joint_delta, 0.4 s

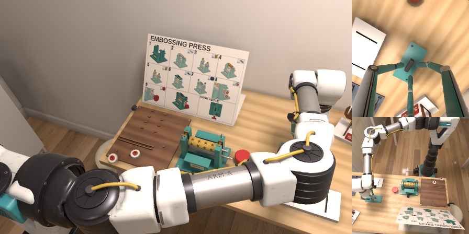R joints 94 66 -106 74 95 -76 10, 574 -597 50, 0 0 -100, 100 -4 0, 40, tips 0 -26 200, 23 13 199, -23 13 199. Torso joints 369. Base. Camera -126 -468 936, 59 30 -75, 35 -93 -9

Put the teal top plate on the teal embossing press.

R470491501484500528494501t500500500i500500500m500500500 B500500500
